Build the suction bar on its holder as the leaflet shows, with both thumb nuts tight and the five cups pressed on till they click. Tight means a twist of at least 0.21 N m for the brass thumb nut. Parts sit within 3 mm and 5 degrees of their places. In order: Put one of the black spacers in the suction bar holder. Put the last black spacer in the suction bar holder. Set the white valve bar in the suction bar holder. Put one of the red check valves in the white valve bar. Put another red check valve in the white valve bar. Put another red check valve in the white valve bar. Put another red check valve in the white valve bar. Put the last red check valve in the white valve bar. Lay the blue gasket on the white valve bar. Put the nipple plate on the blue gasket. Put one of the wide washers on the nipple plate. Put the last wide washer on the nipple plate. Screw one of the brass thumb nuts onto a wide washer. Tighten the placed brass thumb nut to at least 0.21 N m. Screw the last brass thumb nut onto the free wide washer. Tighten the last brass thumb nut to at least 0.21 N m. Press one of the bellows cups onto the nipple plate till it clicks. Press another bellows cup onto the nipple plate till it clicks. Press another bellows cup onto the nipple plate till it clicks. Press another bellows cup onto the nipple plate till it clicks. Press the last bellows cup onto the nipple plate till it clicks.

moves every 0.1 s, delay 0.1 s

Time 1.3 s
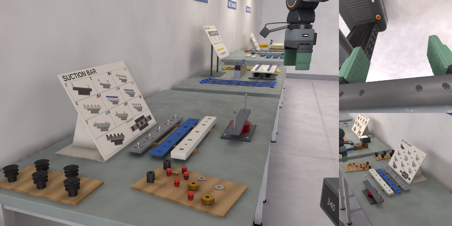C516 R597535500500600500500500600094e616472418

hold
R500497500
R500490500e500491500
R500482500e500482500
R500477500e500478500
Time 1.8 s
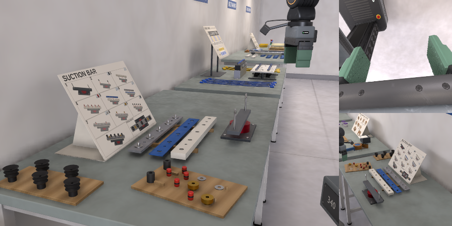C516 R597532500500600500500500600094e616471418

R500476500e500479500
R500478500e500479500
R500484500e500479501
Re500487501
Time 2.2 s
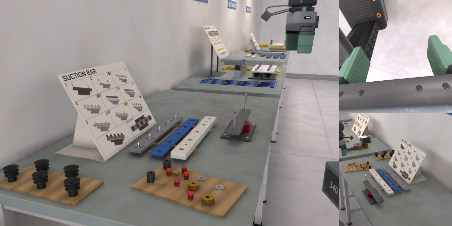C516 R597522500500600500500500600094e616459418

hold
hold
hold
hold
hold
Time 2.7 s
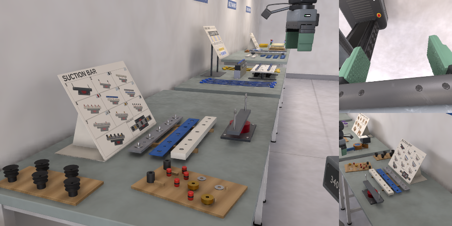C516 R597522500500600500500500600094e616458418

B500500504
B500500510
B500500518
B500500525
R499499500 B500500533
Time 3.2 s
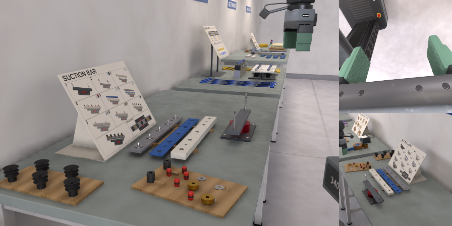C516 R595522499500600500498500600094e616458418

B500500539
B500500546
B500500551
R500500499 B500500557
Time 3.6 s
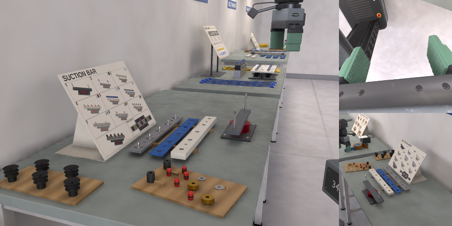C516 R584521494500600500487500599094e614458415

B500500561
R499500500 B500500566
R499500500 B500500571
B500500575
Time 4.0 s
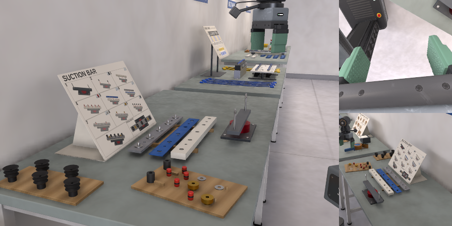C516 R567521482500600500469500595094e612458411

B500500578
B500500581
B500500583
B500500585
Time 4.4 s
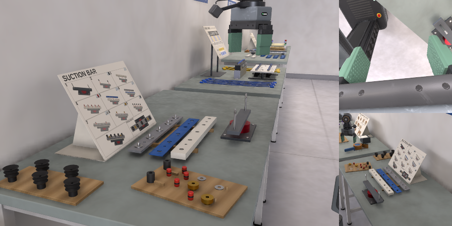C516 R550521464500600500448500585094e610458405

B500500586
B500500585
B500500584
B500500584
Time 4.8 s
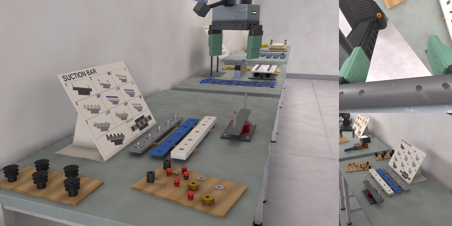C516 R536521440501600500428500569094e609458398

B500500583
B500500580
B500500576
B500500573
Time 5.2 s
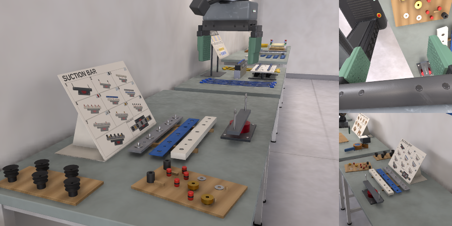C516 R529521415500600500413500550094e610458392

B500500570
B500500564
B500500559
B500500554
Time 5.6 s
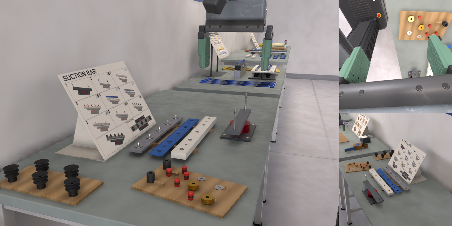C516 R529521392500600500405500530094e612458386

B500500548
R500500501 B500500540
B500500534
B500500527
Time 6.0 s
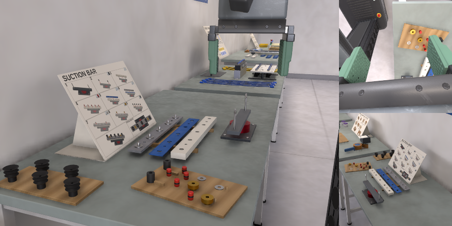C516 R531521377500600500401500516094e615458383

B500500520
B500500513
R500500501 B500500506
B496500501
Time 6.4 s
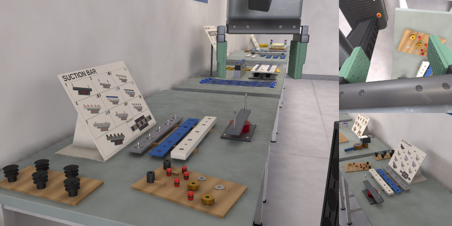C516 R533521370500600500400500510094e616458382

B487500499
B476500499
B466500499
B457500499
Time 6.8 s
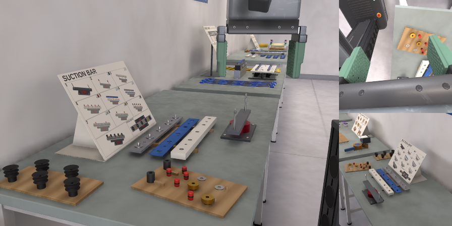C516 R533522375500600500400500509094e616458387

B449500500
B443500500
B438500499
B433500499
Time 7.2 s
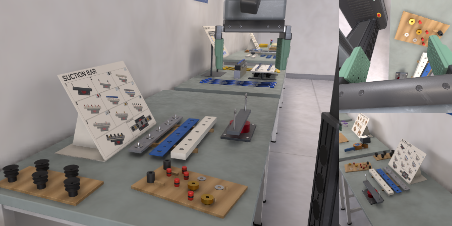C516 R535521396500600500400500509094e618458408

B432500499
B433500499
B435500499
B439500500
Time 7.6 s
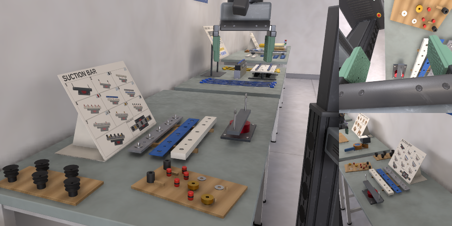C516 R538521425500600500400500510094e621458437

B445500500
B452500500
B461500499
B471500500
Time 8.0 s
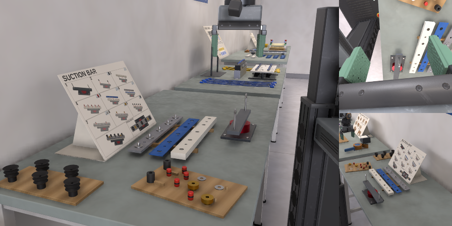C516 R540521450500600500400500510094e623458461

B481500500
B491500500
B498500496
B501500488
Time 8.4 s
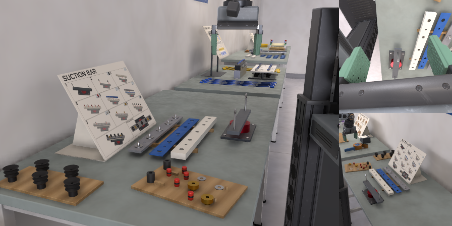C516 R541521459500600500400500510094e624458470

B501500477
B500500467
B500500458
B500500451
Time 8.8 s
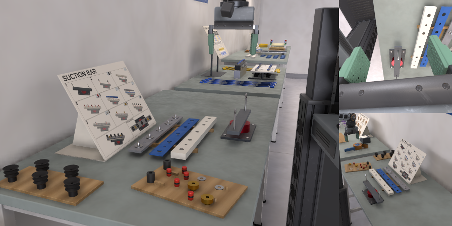C516 R540521465500600500401500516094e623458471

R500500500 B500500443
R500500501 B500500436
B500500431
B500500427
